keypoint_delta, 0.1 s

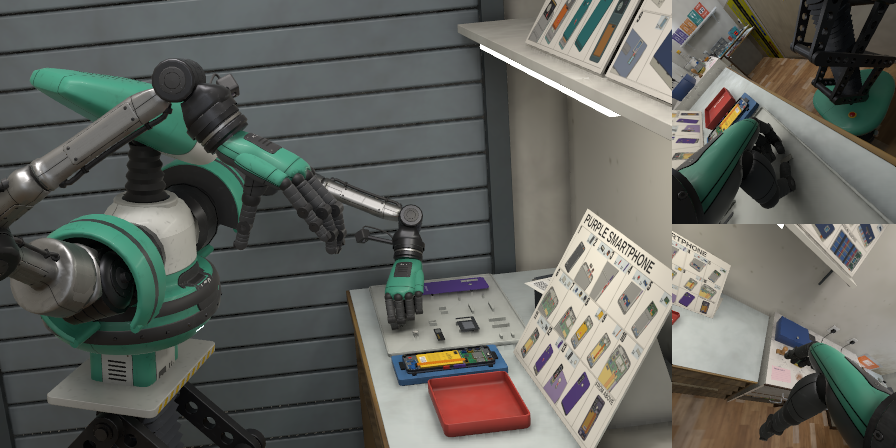R -88 349 1201, 0 100 0, 97 0 -25, 96, tips 15 -12 123, 21 106 124, 4 106 125, -13 107 122, -28 104 102. L 59 799 2036, 1 100 0, 27 0 96, 5, tips 17 -33 106, 18 -62 108, 6 -43 74, -10 -40 66, -21 -39 59. Base. Camera 1650, -2 27 96, 100 9 0

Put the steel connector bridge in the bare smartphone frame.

R500500500 L500500500499500496501500504t500498500i500502500m500500499r500500500l500500499
